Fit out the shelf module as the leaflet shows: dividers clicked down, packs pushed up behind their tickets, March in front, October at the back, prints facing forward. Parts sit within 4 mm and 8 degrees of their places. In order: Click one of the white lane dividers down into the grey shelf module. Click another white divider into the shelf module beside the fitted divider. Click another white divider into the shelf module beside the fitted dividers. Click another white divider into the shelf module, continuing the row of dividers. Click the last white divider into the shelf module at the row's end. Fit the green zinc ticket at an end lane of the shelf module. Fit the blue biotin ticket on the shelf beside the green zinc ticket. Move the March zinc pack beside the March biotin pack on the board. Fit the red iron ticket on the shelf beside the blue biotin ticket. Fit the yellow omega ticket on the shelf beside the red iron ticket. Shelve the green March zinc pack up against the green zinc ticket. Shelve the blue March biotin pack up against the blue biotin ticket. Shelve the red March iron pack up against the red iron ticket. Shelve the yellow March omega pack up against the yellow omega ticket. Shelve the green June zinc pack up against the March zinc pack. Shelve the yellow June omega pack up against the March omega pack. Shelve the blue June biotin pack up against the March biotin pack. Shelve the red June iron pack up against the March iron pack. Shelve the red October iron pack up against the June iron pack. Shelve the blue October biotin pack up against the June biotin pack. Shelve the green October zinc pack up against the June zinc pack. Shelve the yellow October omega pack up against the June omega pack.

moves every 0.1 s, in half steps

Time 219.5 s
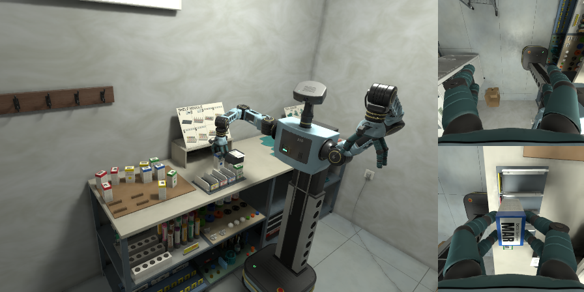C525 R516687633500600500434500575036t519474630i519526631m481526630r481474631e553634700 L637599466500600500440500580112t519566631i519434631m481434631r481566631e683581514

B453501500
B460501500
B468500500
B476500500
B484500499
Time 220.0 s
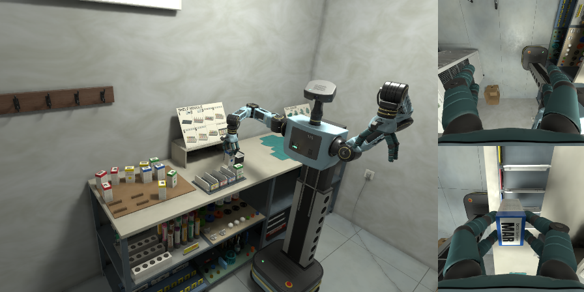C525 R532687645500600499434500575036t519474630i519526631m481526630r481474631e569634711 L653599478499600500440500580112t519566631i519434631m481434631r481566631e698581526

hold
hold
hold
hold
hold
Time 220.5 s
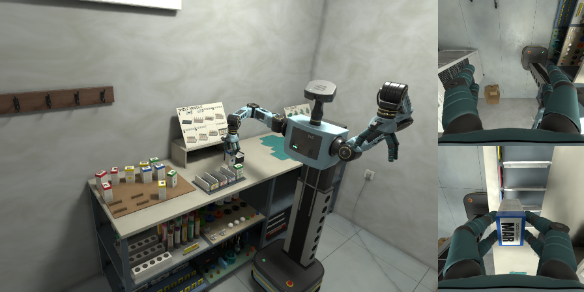C525 R532687646500600500435500576036t519474630i519526631m481526630r481474631e570634713 L653599478500600500440500580112t519566631i519434631m481434631r481566631e700581527

hold
hold
hold
hold
R497514497
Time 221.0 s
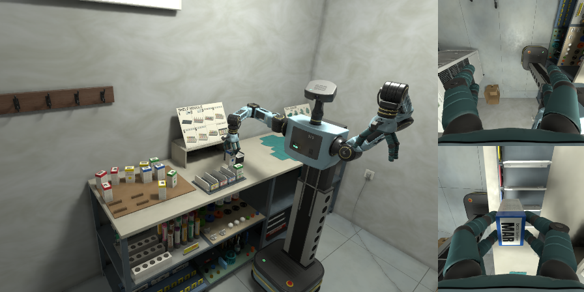C525 R532687646500600500435500576036t519474630i519526631m481526630r481474631e570634713 L653599478500600500440500580112t519566631i519434631m481434631r481566631e700581527

R497528497
R497526499
R500516500
hold
hold
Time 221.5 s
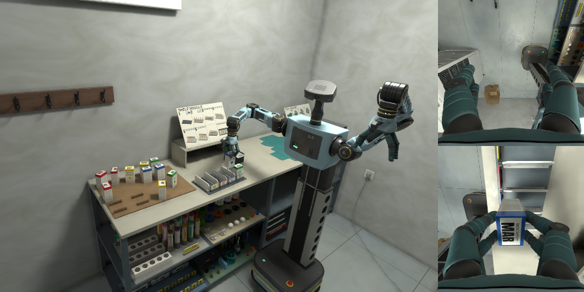C525 R532691645500600500435500576036t519474630i519526631m481526630r481474631e570634712 L653599478500600500440500580112t519566631i519434631m481434631r481566631e700581527

hold
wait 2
R503518501
R503542501501502502500
R503576501
R501596502
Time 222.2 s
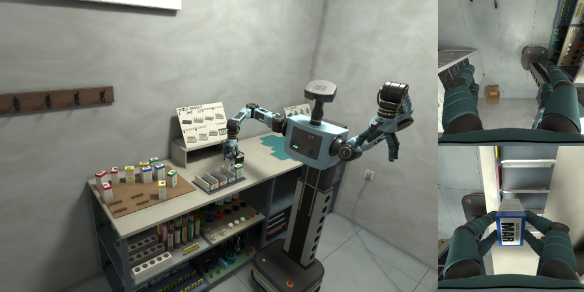C525 R532697645500600500435500576036t519474630i519526631m481526630r481474631e569635712 L653599478500600500440500580112t519566631i519434631m481434631r481566631e700581527

R503600501
R504590500
R507572497
R508556494
R510540493
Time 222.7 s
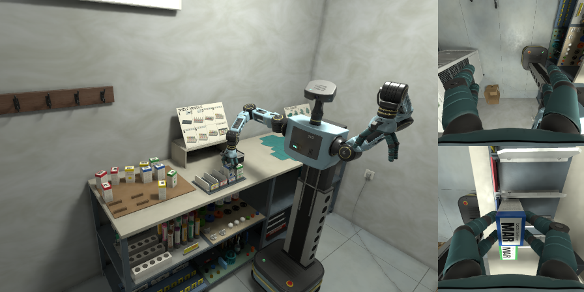C525 R532715645500600500435499576036t519474630i519526631m481526630r481474631e566636709 L653599478500600500440500580112t519566631i519434631m481434631r481566631e700581527

R508530494
R506522495
R504518498
hold
hold
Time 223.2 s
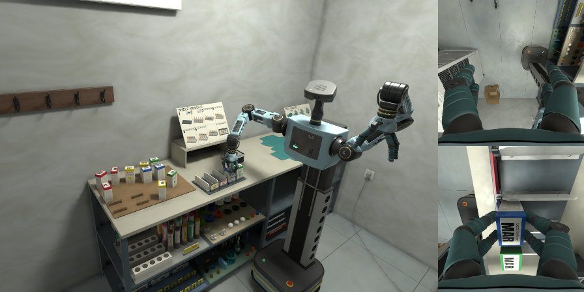C525 R533720644499600500435499576036t519474630i519526631m481526630r481474631e564637708 L653599478500600500440500580112t519566631i519434631m481434631r481566631e700581527

hold
Rt500510497i500483494m500483495r500517495
Rt500503500i500494499m500494499r500506499
Rt500499500i500501500m500501500r500499500
Rt500497500i500503500m500503500r500497500
Rt500495500i500505500m500505500r500495500
Rt500484500i500516500m500515500r500484500
Rt500486500r500486500
